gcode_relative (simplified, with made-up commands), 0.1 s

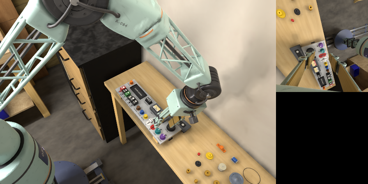R 685 -278 122, -20 27 -94, -89 34 29, 67. Base. Camera 331 -625 947, 33 54 -78, 84 -55 -2

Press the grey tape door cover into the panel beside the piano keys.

G91 G1 X23.3 Y-11.4 Z-7.4 A-2.2 B-2.6 C5.1 S66.6
